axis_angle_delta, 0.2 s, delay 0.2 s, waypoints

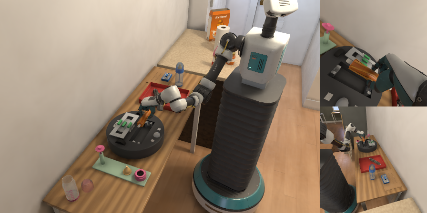R 526 -421 182, 4 -18 -98, 20 -96 19, 17, tips 16 25 124, 16 69 125, 6 45 63, -10 43 56, -22 42 51. Base. Camera 1420 232 1126, -66 -42 -62, -54 84 1

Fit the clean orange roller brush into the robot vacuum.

position: 2.3 -0.9 -6.6; rotation: 0.98 0.17 -0.11 10.2; gripper: 0.2; thumb: 0.0 1.4 -0.3; index: 0.1 -1.4 -0.3; middle: 0.0 -0.1 0.1; ring: 0.0 -0.1 0.0; little: 0.0 0.0 0.0
base: 0.0 0.0 0.0
